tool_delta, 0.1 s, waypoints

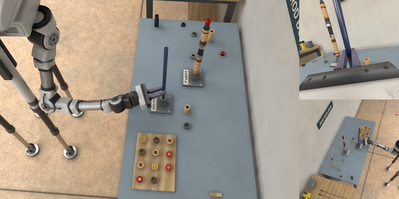R 63 1130 692, 95 -18 24, 24 -1 -97, 15. Base. Camera 1267, 0 87 49, 100 0 0

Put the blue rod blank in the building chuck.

R496500499500500500485 B500500500
